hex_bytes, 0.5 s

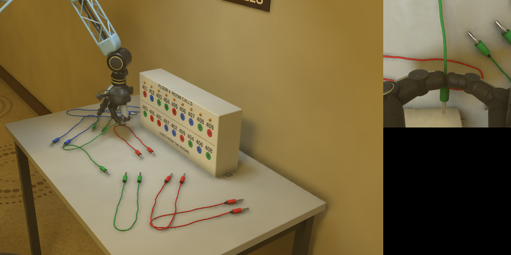R -285 824 1757, -7 100 4, -60 -7 80, 0, tips 0 -14 157, 30 111 168, 0 8 159, -30 110 169. Base. Camera 888, 1 43 90, 100 -3 0

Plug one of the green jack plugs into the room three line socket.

7248087F78017EB80DFFF800800800800800800800800800800800800800800800
